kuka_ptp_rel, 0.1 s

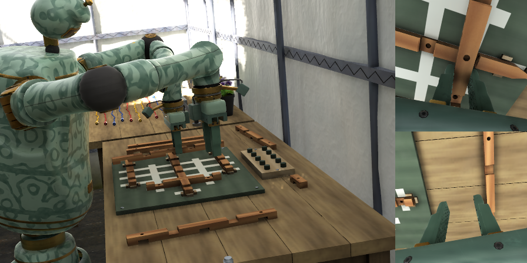R joints 116 48 -97 101 -117 111 -3, 522 -242 154, 1 0 -100, 33 -94 1, 37. L joints 117 46 -115 129 114 -87 121, 402 183 53, 0 1 -100, -26 97 1, 21. Torso joints 235. Base. Camera 557 -1606 515, -5 97 -23, 99 3 -10

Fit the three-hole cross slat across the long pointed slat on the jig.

R: PTP_REL {A1 -0.01, A2 -0.06, A3 -0.01, A4 -0.06, A5 0.00, A6 0.00, A7 0.00}
L: PTP_REL {A1 -0.03, A2 0.03, A3 0.00, A4 -0.04, A5 -0.01, A6 0.01, A7 -0.07}
L: GRIP(0.0)
SET_base({forward 4.2, left -8.8, turn_left -1.54})
